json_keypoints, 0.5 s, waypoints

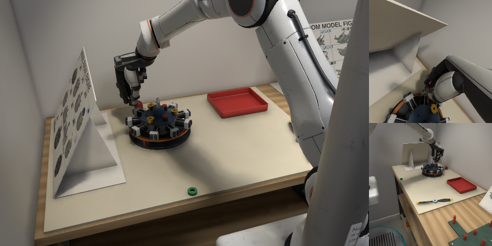R 780 258 115, 5 1 -100, 93 35 6, 7, tips 21 50 176, 34 78 178, 9 80 178, -14 58 83, -30 58 75. Base. Camera -248 370 628, 82 -24 -52, -29 -96 -2
{"arm": {"points": [773.8, 256.5, 234.4, 767.5, 253.4, 113.8, 793.0, 263.0, 115.3], "thumb": [20.8, 50.4, 176.2], "index": [33.8, 77.9, 178.5], "middle": [9.2, 80.0, 177.7], "ring": [-13.8, 58.0, 82.6], "little": [-30.4, 58.2, 74.8]}, "base": [0.0, 0.0, 0.000]}

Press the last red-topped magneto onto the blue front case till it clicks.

{"arm": {"points": [706.2, 217.6, 246.4, 702.5, 215.2, 126.1, 720.4, 224.1, 127.0], "thumb": [22.1, 63.1, 172.3], "index": [32.2, 71.3, 175.4], "middle": [8.7, 75.1, 175.8], "ring": [-14.2, 60.3, 79.3], "little": [-30.6, 59.7, 71.7]}, "base": [0.1, 0.1, 0.001]}
